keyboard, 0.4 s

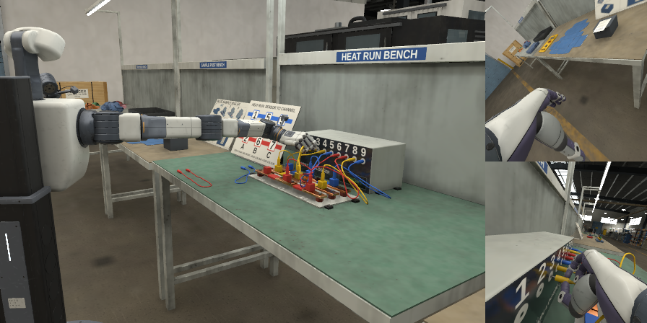R 286 325 1508, 68 73 -5, 45 -47 -76, 1, tips 18 35 106, 19 57 108, 7 45 65, -10 42 58, -22 41 53. L -796 250 1705, 0 100 0, 3 0 -100, 96, tips 15 12 123, 21 -106 124, 4 -106 125, -13 -107 122, -28 -104 102. Base. Camera 1252, 0 23 97, 100 0 0

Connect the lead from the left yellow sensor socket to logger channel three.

R> w1 x1 index 1 -1 -1 middle 0 0 -1 little -1 0 -1
